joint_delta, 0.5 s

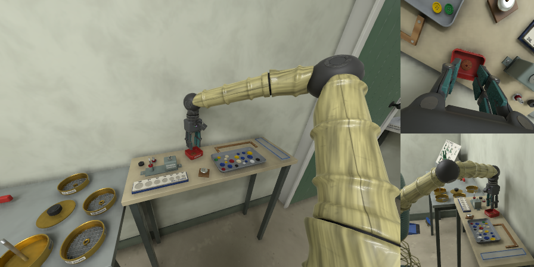R joints 139 40 41 103 -56 -72 31, 730 -248 76, 1 0 -100, -18 98 0, 38. Torso joints 437. Camera 135 -36 465, 82 -35 -46, -39 -92 0

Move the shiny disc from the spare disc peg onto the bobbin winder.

R558581553615481432263500 T499
